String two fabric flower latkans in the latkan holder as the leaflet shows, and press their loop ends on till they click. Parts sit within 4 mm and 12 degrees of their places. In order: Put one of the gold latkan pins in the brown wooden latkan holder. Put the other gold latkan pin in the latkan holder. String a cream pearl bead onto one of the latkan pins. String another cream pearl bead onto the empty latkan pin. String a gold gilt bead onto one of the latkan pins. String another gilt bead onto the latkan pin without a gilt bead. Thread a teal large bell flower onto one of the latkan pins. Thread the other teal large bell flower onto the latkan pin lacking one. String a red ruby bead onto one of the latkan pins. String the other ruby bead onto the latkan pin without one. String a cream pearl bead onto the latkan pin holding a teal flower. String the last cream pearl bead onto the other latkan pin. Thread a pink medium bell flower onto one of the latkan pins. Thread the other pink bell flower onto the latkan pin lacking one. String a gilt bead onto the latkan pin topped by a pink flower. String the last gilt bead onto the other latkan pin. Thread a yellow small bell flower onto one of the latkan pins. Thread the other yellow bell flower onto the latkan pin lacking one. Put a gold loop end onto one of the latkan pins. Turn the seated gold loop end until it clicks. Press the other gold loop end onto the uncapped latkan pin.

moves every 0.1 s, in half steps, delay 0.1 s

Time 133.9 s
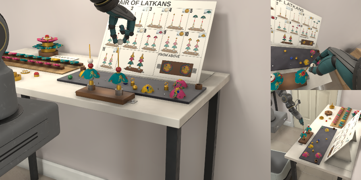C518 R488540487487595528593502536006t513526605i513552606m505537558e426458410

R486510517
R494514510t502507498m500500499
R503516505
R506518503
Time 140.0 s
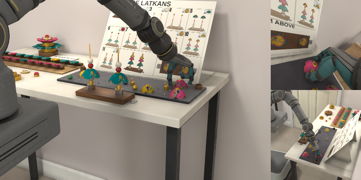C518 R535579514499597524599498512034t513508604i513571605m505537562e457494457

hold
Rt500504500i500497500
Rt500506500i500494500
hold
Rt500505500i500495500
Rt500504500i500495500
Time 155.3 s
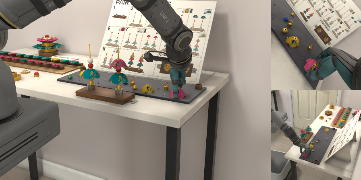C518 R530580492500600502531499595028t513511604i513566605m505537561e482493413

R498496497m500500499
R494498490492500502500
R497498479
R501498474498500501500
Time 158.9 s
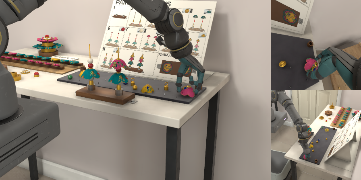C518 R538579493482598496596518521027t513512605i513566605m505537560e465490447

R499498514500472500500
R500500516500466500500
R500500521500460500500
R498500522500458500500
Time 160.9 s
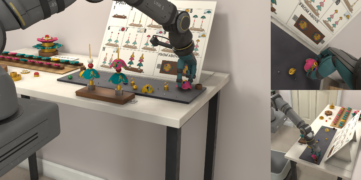C518 R538579509490599489566514573027t513512605i513566605m505537560e474499443

R496502537509500492500
R496502534508500493500
R496502530508500493500
R497502527508500493500
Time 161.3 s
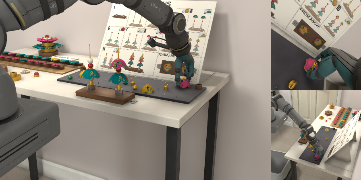C518 R537579515494600494567508574027t513512605i513566605m505537560e473501445

R498502517510500490500
R497504506512500489500
hold
R499502498506500494500
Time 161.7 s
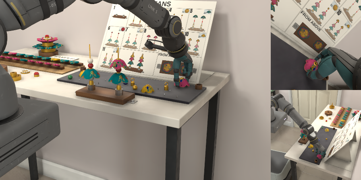C518 R537580518500600500567501574027t513512605i513566605m505537560e472500446

hold
hold
hold
R500500500498500501500t499501500
R500502500498500505500t500501500i500499500
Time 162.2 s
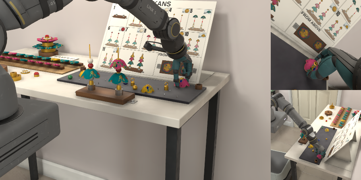C518 R537580518501600501567498574027t513512605i513566605m505537560e472499445

R502504503503496514500t500499500i500501500
R507506505510492526500t500499500i500502500
R509506504513492539500t500498500i500502500
R510508501513492543500t500497500i500503500
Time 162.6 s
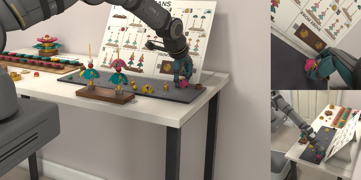C518 R537580518495600502566501575029t512511605i512567605m505537560e474502444

R507506501510494534500t500497500i500504500
Rt500496500i500503500
hold
Rt500497500
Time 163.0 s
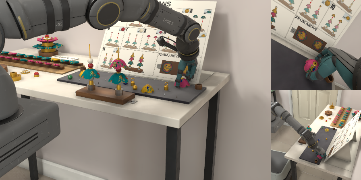C518 R537581519475597507562510578033t513508605i512571605m505537560e479513442

Rt500498500
Rt500498500
Rt500504500i500495500m500500502
hold
Rm500500502
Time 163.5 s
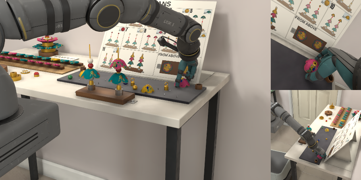C518 R537581519475596508562510578034t513506605i512569605m505537561e479514442

Rt500504500i500495500
Rt500504500i500495500
Rt500501500i500499500
Rt500502500i501499500m500500499
hold
R500500500t500503500i500498500m500500498
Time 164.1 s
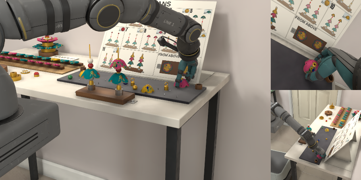C518 R537581519475596508562510578032t513507605i512566606m505537562e479514442

hold
hold
Rt500503500
hold
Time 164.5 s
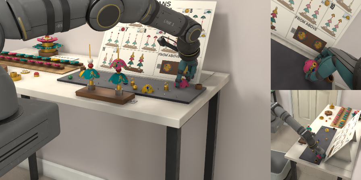C518 R537581519475596508562510578032t513507605i512565606m505537560e479514442

R500498500
Ri500497500
R500496500
R500494500
R500490500
R496476500
R490454499
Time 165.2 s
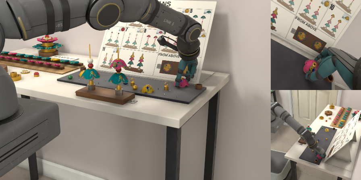C518 R537580519475596508562510578031t513507605i512565606m505537560e479513442

R469432494
R443418488500502500500
R417416483498504501500
R398422477498508501500
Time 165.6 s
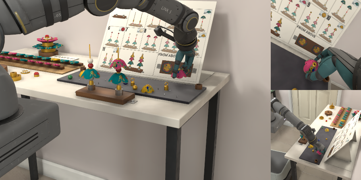C518 R534571518475597508562509578031t513507605i512565606m505537560e478503439

R387430474498508501500
R383438472500510500500
R381442473500510500500
R380446474498510501500
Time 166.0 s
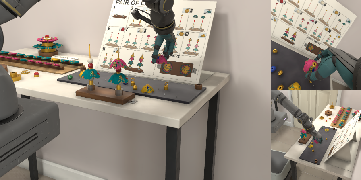C518 R516559514476597509565509575031t513507605i512565606m505537560e467481432

R380448474499510503500
R378450475499510503500
R378450475499510503500
R377450473498508501500
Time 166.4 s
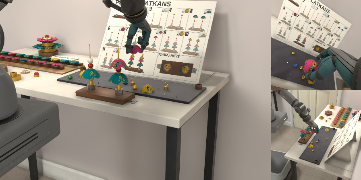C518 R497551510476597511570509571031t513507605i512565606m505537560e452468427

R388456476498506501500
R406464480498504501500
R433474487
R459484493
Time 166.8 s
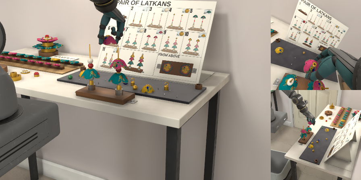C518 R478543506477597511573509568031t513507605i512565606m505537560e436460421

R479492496
R491496500
hold
hold
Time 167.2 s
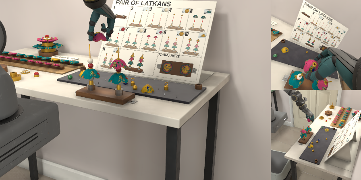C518 R472541505476597511573510567031t513507605i512565606m505537560e431459418

hold
hold
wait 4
R483500491500508500500t500502500i501499500
R466502485500514500500t500501500i500499500
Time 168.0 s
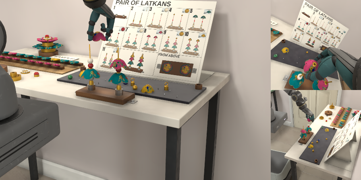C518 R472541505476597511573510568031t513507605i512565606m505537560e431459419

R460506481500516500500
R466514485500512500500
R479520491i500499500
R491524496500504500500
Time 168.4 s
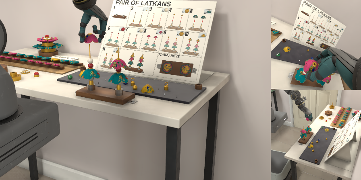C518 R466542502477597513578510562032t513507605i512566606m505537560e427459416

R498524501
R503524501
R505520502i500498500
R505518502
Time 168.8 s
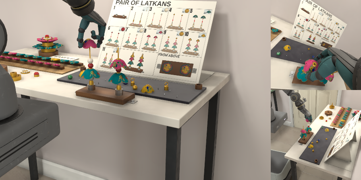C518 R466546502478597513579510561032t513507605i512566606m505537560e428459417

R505512502
hold
Ri500498500
hold
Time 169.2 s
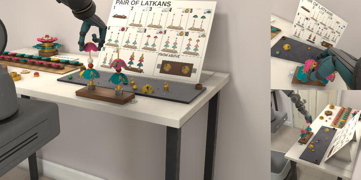C518 R466548502478597513579510561032t513507605i512565606m505537560e429459418

Ri500497500
Rt500502500
R500510500
R500528500
R498546501
R498552501i501497499
R500544500
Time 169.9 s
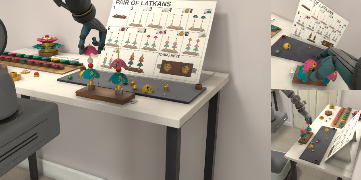C518 R466552502478597513579510561031t513507605i512565606m505537560e431460419

Rt500503500
hold
Ri500496499m500500502
Ri500497500m500500501
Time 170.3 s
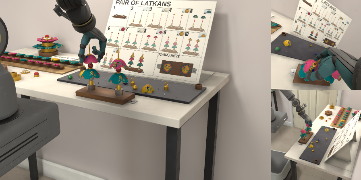C518 R466557502478597513579510561031t513507605i513565605m505537560e433460422

hold
Rm500500499
hold
hold
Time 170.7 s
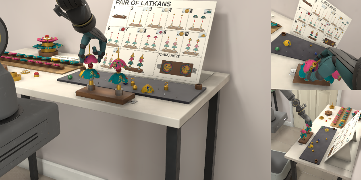C518 R466557502478597513579510561031t513507605i512565606m505537561e433460422

R503500501
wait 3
Rt500502500i500498500
Rt500501500i500499500
Rt500499500i500501500
Rt500498500i500501500
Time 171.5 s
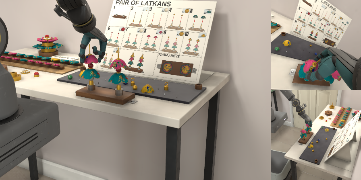C518 R466557502478597513579510561031t513507605i512565606m505537560e433460422

Rt500498500i500502500
Rt500497500i500503500
Rt500494500i500508500m500500501
Rt500496500i500509500
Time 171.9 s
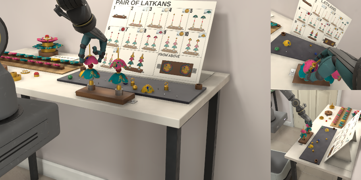C518 R466557502478597513579510561034t513505605i512567606m505537560e433460422

Rt500499500i500506500
Rt500502500m500500501
R498486501t500505500i500495500m500500501
R495458498t500510500i500490500
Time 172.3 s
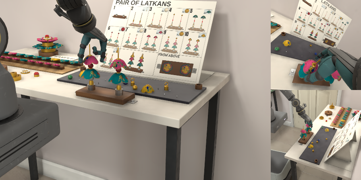C518 R466557502478597513579510561041t512502605i512575606m505537561e433460422

R493432516500498500500t500511500
R492416543502496499500t500510500i500490500
R503430579503490501500t500509500
R524462604504486500500t500501500i500497499e561518548
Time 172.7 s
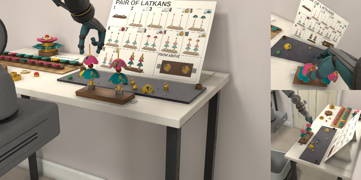C518 R465549504478597513579510561026t512512605i512565606m505537562e430459419

R546504610507480501500t501508498i502487497m500500499
R563542604509476500500t500501500i500497500m500500501
R572570588509474500500t500504500
R578588573509474500500t501513498i501490498m500500499
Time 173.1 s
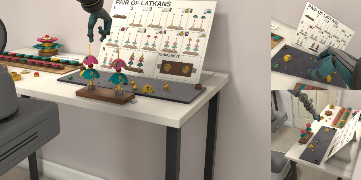C518 R470546521476596514572508569014t513519604i513555604m505537562e442464428

R581600558509474500500t500501500i500502500m499500500
R579606547510476501500t500499500m499500500
R576602537509480500500m500500501
R569590532507486501500
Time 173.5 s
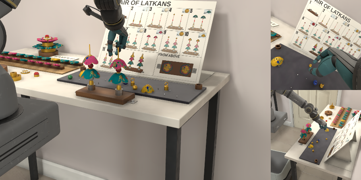C518 R483561532474596514561505579011t513523604i513555605m505536562e460477438

R552566523
R530540513
R512516505502498499500
hold
